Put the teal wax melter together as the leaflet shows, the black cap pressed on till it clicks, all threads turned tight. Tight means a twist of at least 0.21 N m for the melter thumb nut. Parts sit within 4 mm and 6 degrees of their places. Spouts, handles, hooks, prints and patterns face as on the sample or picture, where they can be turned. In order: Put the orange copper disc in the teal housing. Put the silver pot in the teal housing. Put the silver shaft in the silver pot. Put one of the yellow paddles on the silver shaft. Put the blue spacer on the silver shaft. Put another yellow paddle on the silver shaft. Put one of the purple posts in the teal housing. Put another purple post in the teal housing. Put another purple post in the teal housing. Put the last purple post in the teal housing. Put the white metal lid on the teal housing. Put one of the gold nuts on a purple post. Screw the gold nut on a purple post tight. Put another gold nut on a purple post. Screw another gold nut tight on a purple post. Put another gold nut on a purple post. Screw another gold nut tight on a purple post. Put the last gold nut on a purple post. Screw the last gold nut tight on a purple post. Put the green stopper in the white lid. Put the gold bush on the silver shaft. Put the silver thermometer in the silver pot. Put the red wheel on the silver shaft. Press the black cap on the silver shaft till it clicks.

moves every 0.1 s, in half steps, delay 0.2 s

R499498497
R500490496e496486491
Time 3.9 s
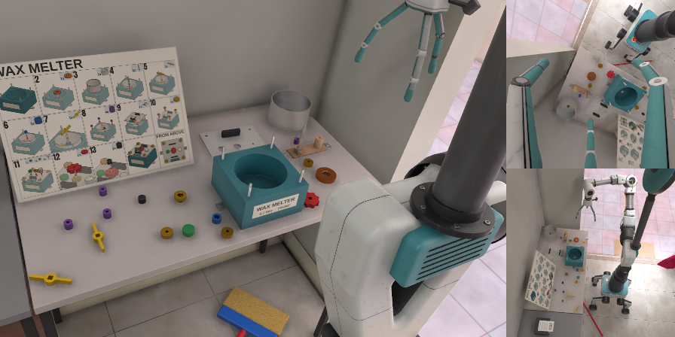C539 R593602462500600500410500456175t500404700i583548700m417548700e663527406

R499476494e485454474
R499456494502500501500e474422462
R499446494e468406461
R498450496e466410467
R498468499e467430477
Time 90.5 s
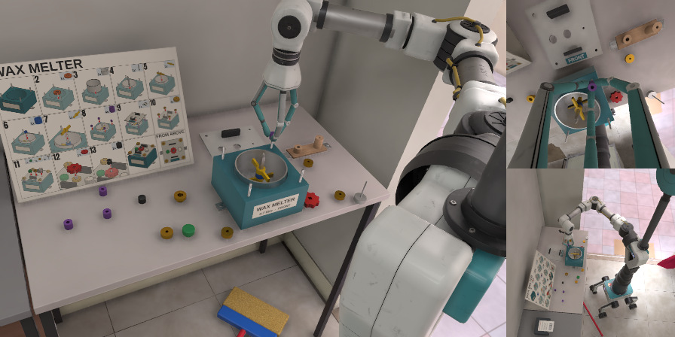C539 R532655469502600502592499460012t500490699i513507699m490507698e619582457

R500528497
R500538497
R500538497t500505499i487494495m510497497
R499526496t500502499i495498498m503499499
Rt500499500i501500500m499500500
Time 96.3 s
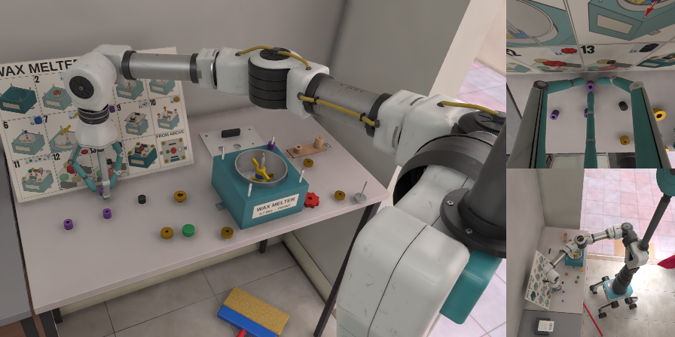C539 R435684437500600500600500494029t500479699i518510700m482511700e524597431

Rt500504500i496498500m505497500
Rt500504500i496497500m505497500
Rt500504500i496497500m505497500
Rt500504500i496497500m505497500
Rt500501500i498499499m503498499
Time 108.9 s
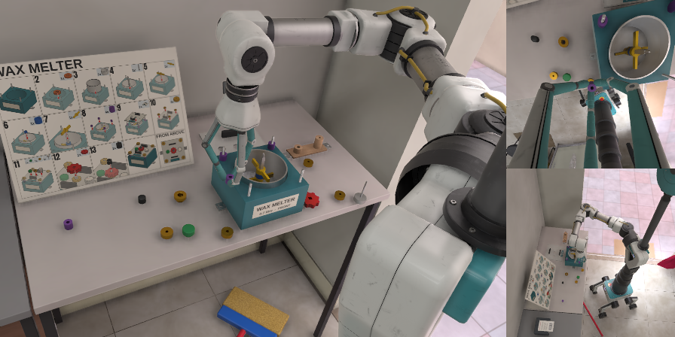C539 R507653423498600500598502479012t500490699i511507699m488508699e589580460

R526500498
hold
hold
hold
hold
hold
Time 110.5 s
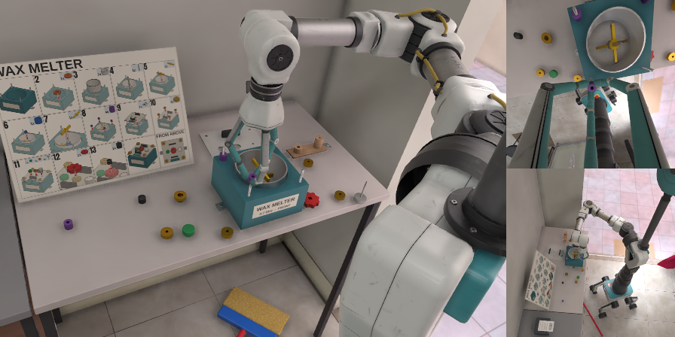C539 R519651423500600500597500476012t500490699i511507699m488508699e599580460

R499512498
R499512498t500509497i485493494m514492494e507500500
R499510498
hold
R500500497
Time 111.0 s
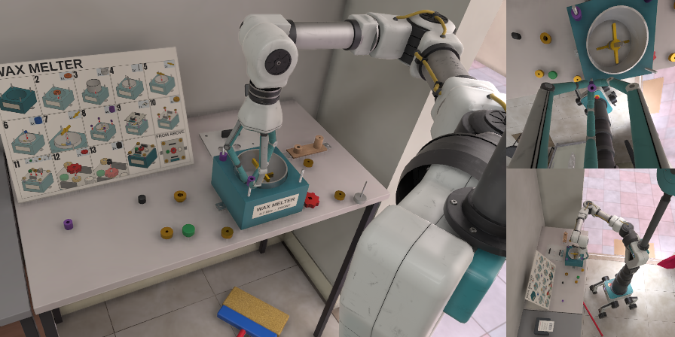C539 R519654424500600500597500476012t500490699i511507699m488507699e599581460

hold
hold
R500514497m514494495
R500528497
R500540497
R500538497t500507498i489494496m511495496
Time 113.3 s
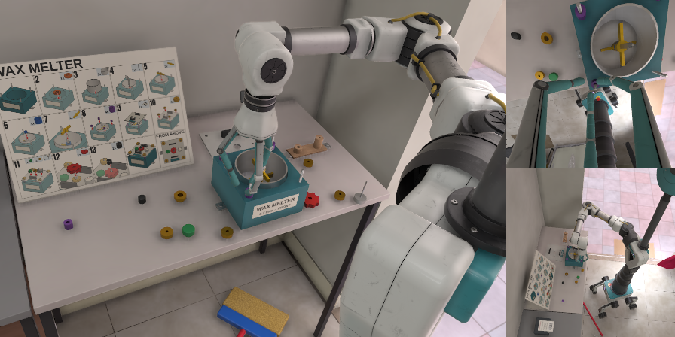C539 R515656423500600500597501477028t500479699i517510700m482510699e596582460

R368524477500494500500
R368530477501492502500
R368534477501492502500
R368534477501494502500
R369534476501494502500
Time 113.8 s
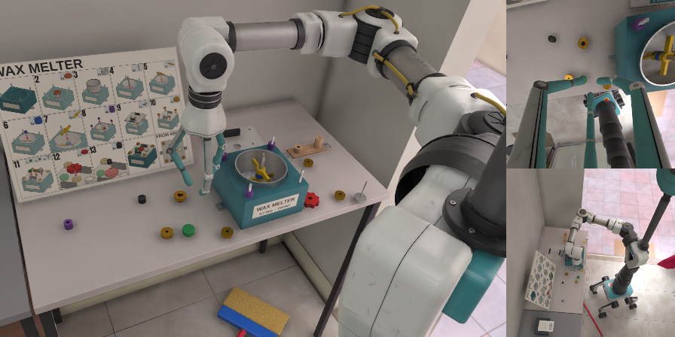C539 R489658420501600500598499482029t500479699i518510700m482510699e569582458

R368532477501494502500
R368532477501494502500
R368534477501494502500
R368534477501492502500
R368534477
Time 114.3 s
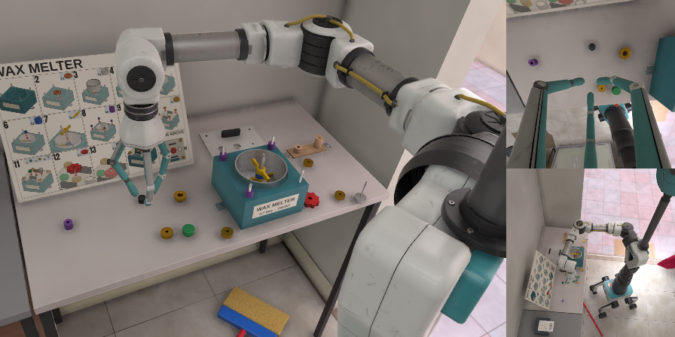C539 R462665415501600500599499486029t500479699i518510700m482510699e544586447

R370534478501492504500
R376536479501494504500
R396538482502494503500
R419538484
R453528490
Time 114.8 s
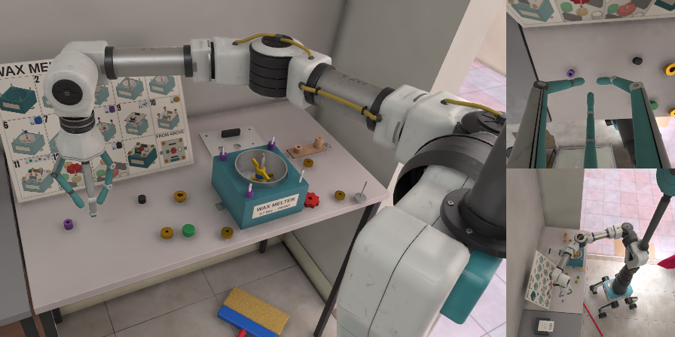C539 R434673411501600499600499491029t500479699i518510700m482510699e521591429

R478512496501498502500
R494502499
hold
hold
hold
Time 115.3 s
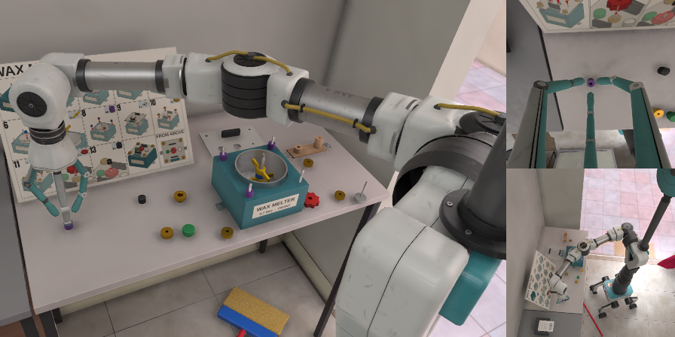C539 R424678410501600500600499493029t500479699i518510700m482510699e512594417

R504512495
R504526492
R504534492
R503532493
R502520496
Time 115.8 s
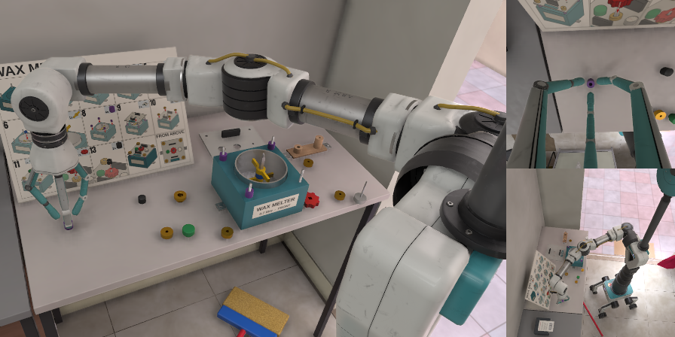C539 R424681409500600500600500494029t500479699i518510700m482510699e512595417

hold
hold
Rt500502500i497498500m502499500
Rt500505500i495497500m504498500
R500498497
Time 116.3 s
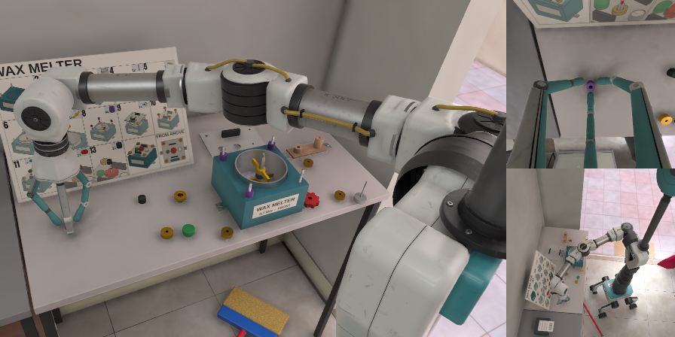C539 R424685409500600500600500494029t500479699i518510700m482510699e512597416

Rt500505500i495497500m504498500
Rt500505500i495497500m504498500
Rt500505500i495497500m504498500
Rt500501500i498499499m501499500
Rt500504498i493496497m506496498
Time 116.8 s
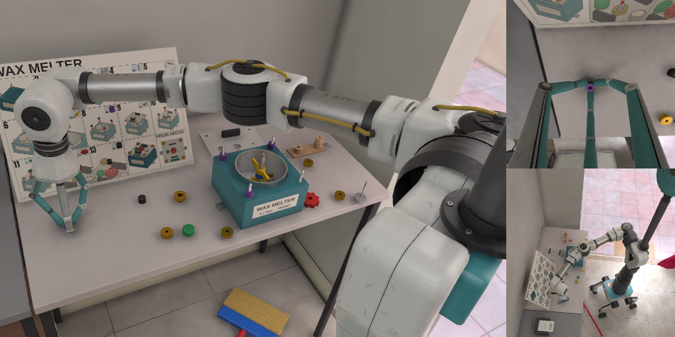C539 R424685409500600500600500494015t500487700i511506700m487508700e512598416

Rt500508496i488493494m512493495
Rt500511496i486492494m515492494
hold
Rt500509497
hold
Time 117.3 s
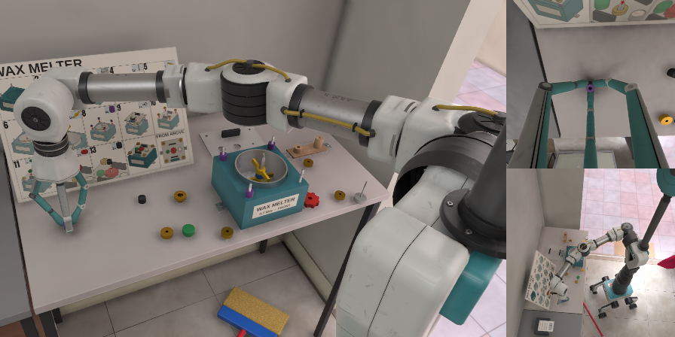C539 R424685409500600500600500494012t500488698i509505699m488507699e512598416

hold
R518476502
R542454507
R576438517
R606438524
R627444529
R635450530
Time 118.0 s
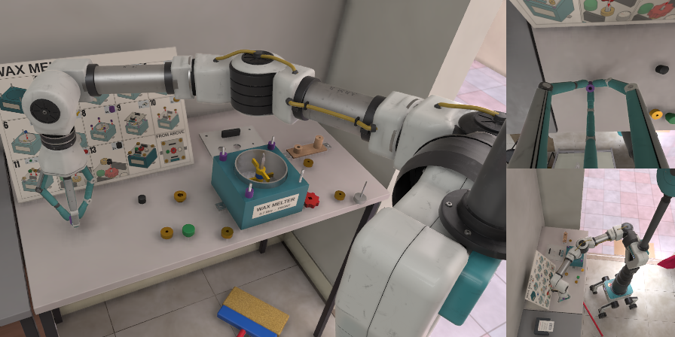C539 R429679410500600500600500494012t500488698i509505699m488507699e517594424

R637452529
R637454529e617470581
R637454529
R638454531i487494495m515491494
R637454529
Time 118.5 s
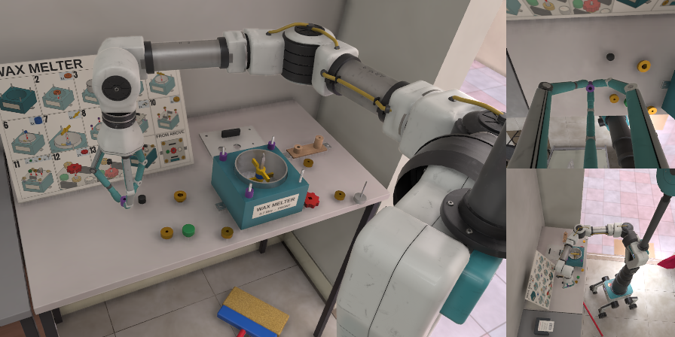C539 R456669417499600500600501494012t500488698i509505699m488507699e541588446

R637454529
R637456529
R637456529
R635456530
R637456529
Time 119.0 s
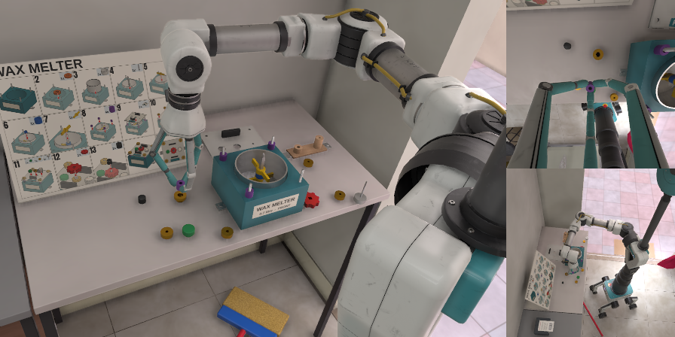C539 R482661423499600500600501494012t500488698i509506699m487507699e568583457

R638458531
R640464530e652486496
R641474531e657490485
R640484530
R640488530
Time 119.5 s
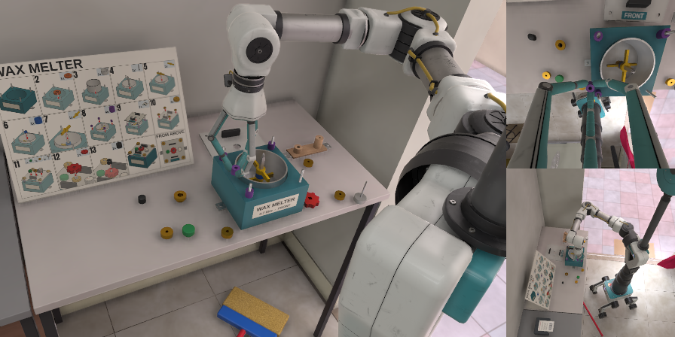C539 R514652431499600500600501493012t500488698i509506699m487507699e598580460

R637494529
R619502525
R594512518
R556512509
R527506503
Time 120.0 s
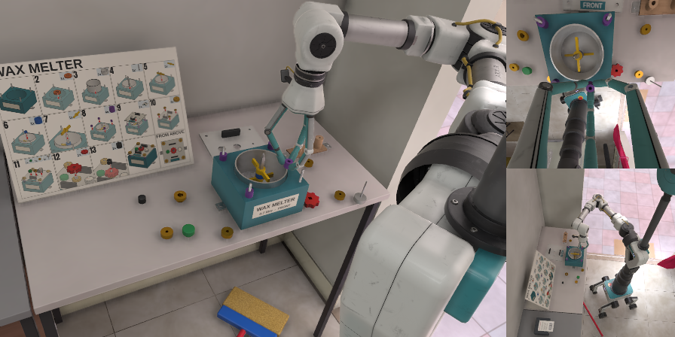C539 R542650438499600500600501493012t500488698i509506699m487507699e630580453

hold
hold
hold
R499498498t499508498m516492493
R498502501496500498500
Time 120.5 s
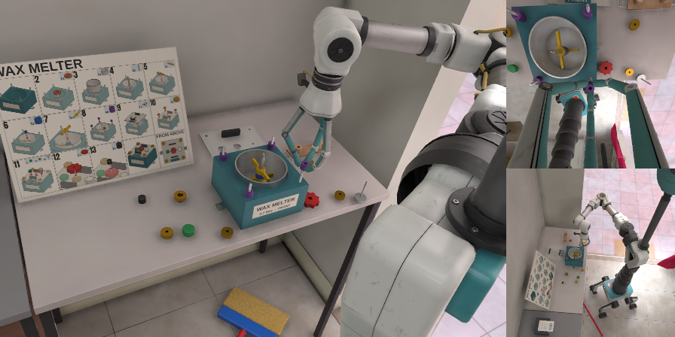C539 R550651439500600500600500494012t500488698i509506699m487507699e637581449

R498506504495500496500
R498508504
R498510501
R499510498
R500510497i487495496m515492494
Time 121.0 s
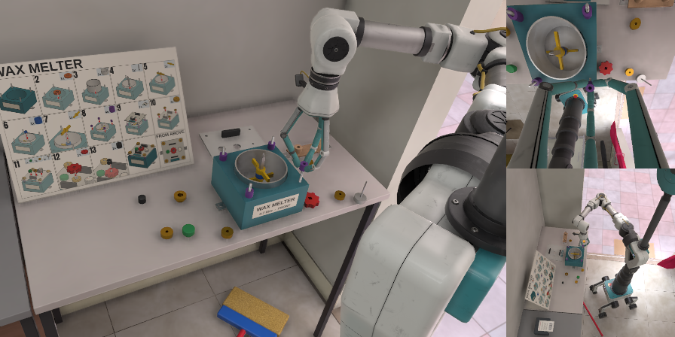C539 R549653440502600498600498494012t500488699i509505699m488507699e636581450

R500508497
hold
Rt499507498i489496496m513493495
Rt500505499i492497497m510494496
hold
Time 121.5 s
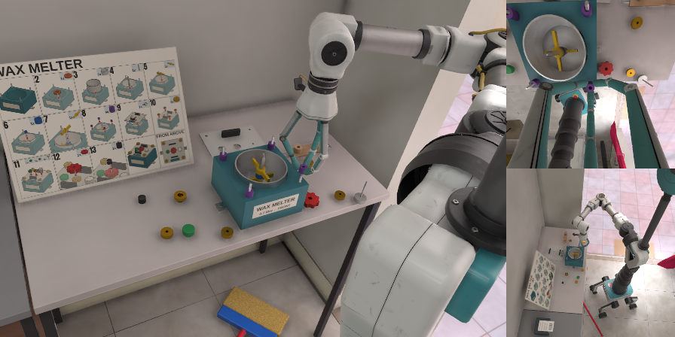C539 R549655440502600497600498494012t500488699i510506699m488507699e636582450

Rm512493495
R499506498
R499520498
R499532498
R499538498
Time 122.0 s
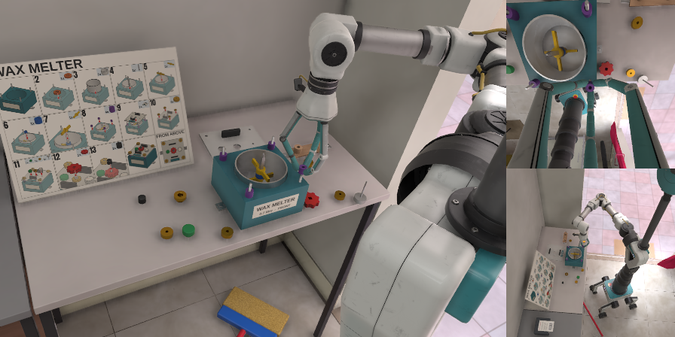C539 R549655440502600497600498494012t500487699i510506699m488507699e636582450

R500532497t500503499i496498499m506497498
R500520497t500499500i501500500m501500500
R500510497m499500500
Rt500498500i501501500m499500500
Rt500498500i502501500m499501500
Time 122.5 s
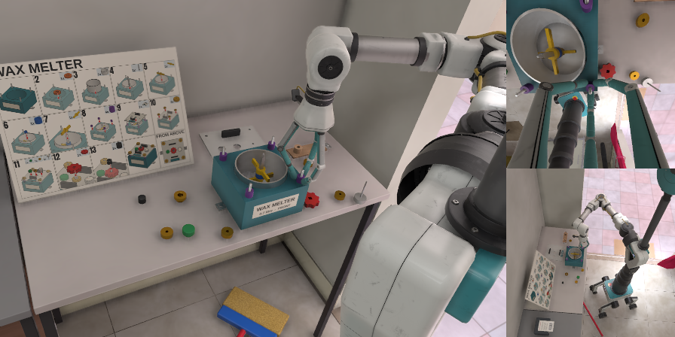C539 R549662440502600498600498494015t500487700i511506700m487508699e636583450

Rt500497500i503502500m498501500
Rt500495500i506503500m496503500
Rm497502500
Rm499501500
hold
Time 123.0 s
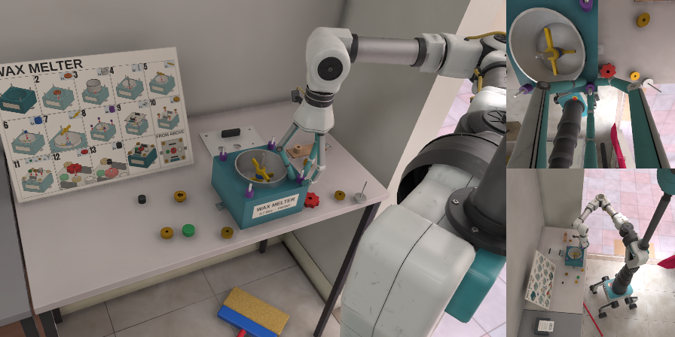C539 R549662440502600498600498494025t500482700i515509700m483510699e636583450

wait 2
R499482498
R497466500500502500500t500497500i502501500m498501500
R496448505500504500500t500491500i507504500m493504500
R494438512500508500500t500487500i512507500m488506500
R486436525500512500500t500484500i514508500m486508500
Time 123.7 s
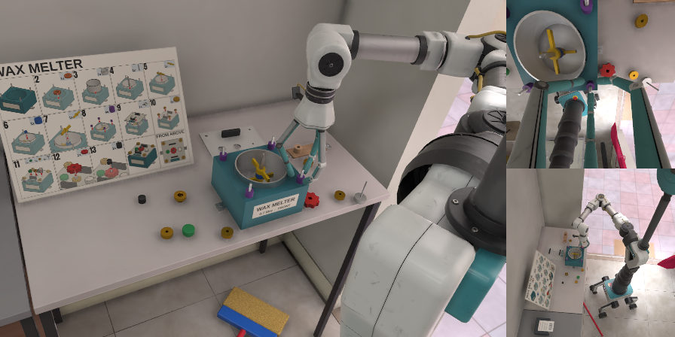C539 R549659440502600497600498493030t500478700i518510700m482511699e636583450

R479440540500516500500t500484500i515509500m485508500
R471454553502516499500t500483500i515509500m485509500
R467468563502516499500t500484500i515509500m485509500e475488513
R464480570503516500500t500484500i515509500m485509500e472488513
R463490571503516500500t500484500i515509500m485509500
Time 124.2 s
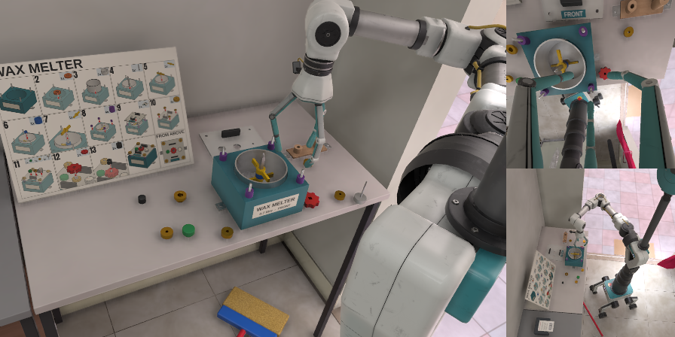C539 R545648448502600497599498484083t500452700i541524700m459524700e633581451

R464496573503516500500t500483500i515508500m485509500
R464498573503516500500t500485500i513507500m487507500
R464500573503516500500
R463500571503516500500
R463502571503516500500
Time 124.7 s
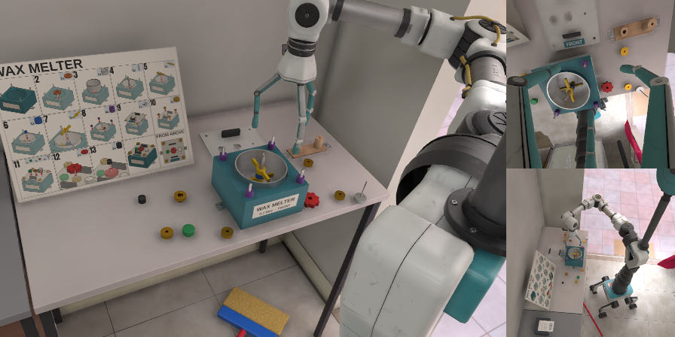C539 R538647464501600498596498473136t500425700i564537700m436537700e626579454

R464504573501516502500
R464504573501514502500
R464506573503514500500
R464508570503516500500
R464512570503516500500
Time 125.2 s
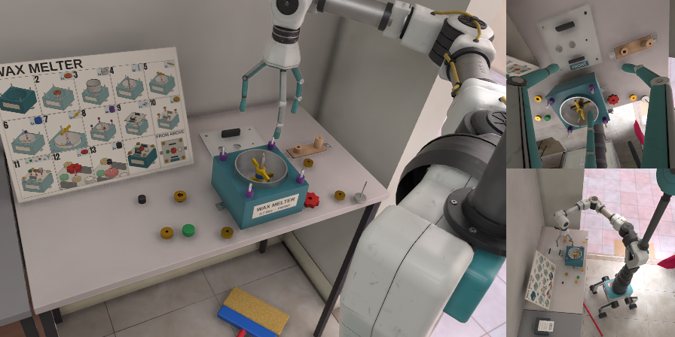C539 R530648479501600498593498462140t500423700i566538700m434538700e617580457

R466522566503516500500
R468534562503516500500e453506507
R475550550503516500500
R479562540504516502500
R488570524504516502500
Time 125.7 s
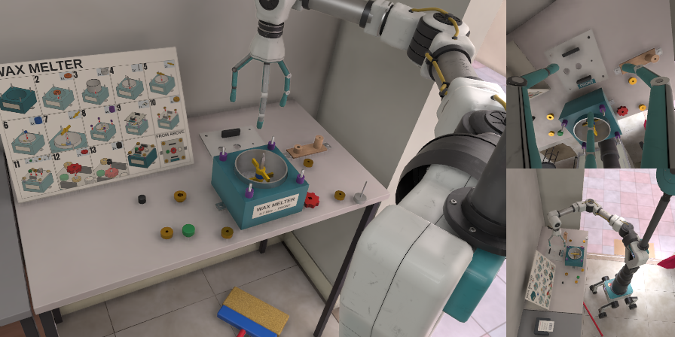C539 R523653494501600498588499452140t500423700i566538700m434538700e606581460

R492576513503514500500
R498574504503512500500
R500566500501510502500
R500554497
R500542497
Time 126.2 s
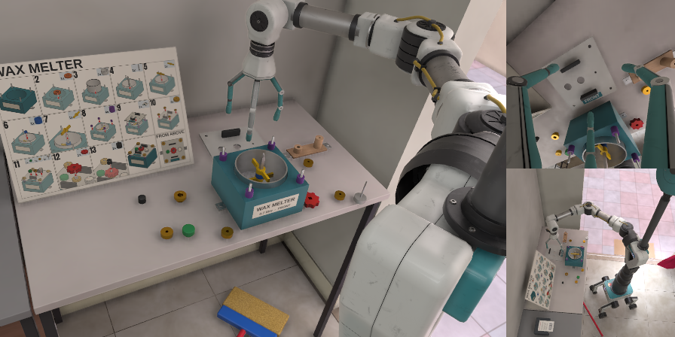C539 R521668499500600500582500443140t500423700i566538700m434538700e601585460

R499526496
hold
hold
R500498497
hold
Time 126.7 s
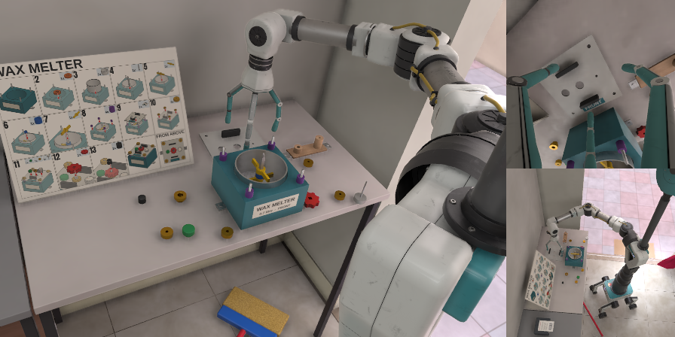C539 R521676499500600500581500441140t500423700i566538700m434538700e600589460

hold
R500512497
R500526497
R500536497
R499534498500498500500
R500522497
